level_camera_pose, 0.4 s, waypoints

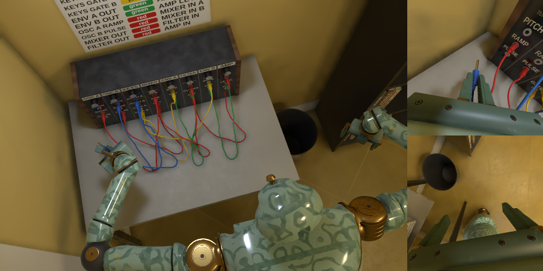R 523 1425 516, 1 100 0, 88 -1 -47, 110. L -432 1307 454, -58 64 51, 66 -1 75, 12. Base. Camera 2227, -5 93 36, 100 6 0
R631856379501600500588499453110 L392827363442564551566499575012 B500500500

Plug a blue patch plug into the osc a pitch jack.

L392813370469565570591500541000
